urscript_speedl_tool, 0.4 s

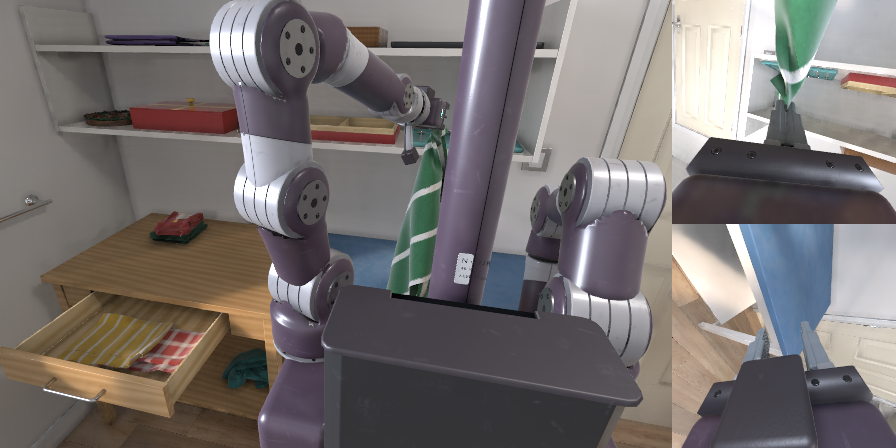R 439 638 725, 26 55 79, 16 -83 53, 47. L 215 133 802, 57 32 76, -80 2 60, 3. Base. Camera 1537, 0 42 91, 100 -1 0

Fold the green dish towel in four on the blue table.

speedl(in_tool([0.130, -0.054, 0.016, -0.35, 0.29, -0.13]), a=5) # right
rq_move(120) # right
speedl(in_tool([0.000, 0.002, 0.001, 0.00, 0.00, 0.00]), a=5) # left
rq_move(255) # left
set_base([0.000, 0.000, 0.000])
